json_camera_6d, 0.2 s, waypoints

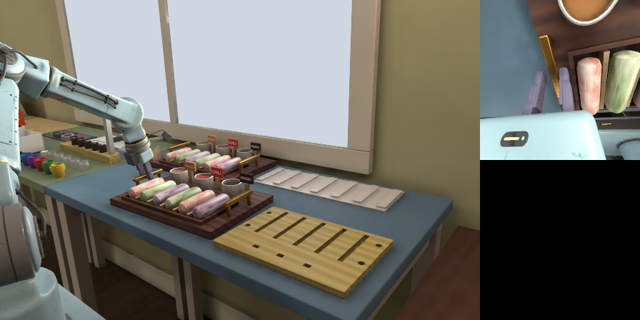R -265 45 1144, 20 86 48, 79 15 -60, 22. Base. Camera 415, -5 -96 -29
{"arm": {"position": [-0.265, 0.045, 1.144], "rotation": [0.582, -0.494, 0.646, 0.789, 0.149, -0.596], "gripper": 0.022}, "base": [0.000, 0.000, 0.000]}

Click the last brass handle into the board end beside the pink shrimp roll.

{"arm": {"position": [-0.265, 0.044, 1.144], "rotation": [0.582, -0.494, 0.646, 0.789, 0.152, -0.596], "gripper": 0.022}, "base": [0.000, 0.000, 0.000]}
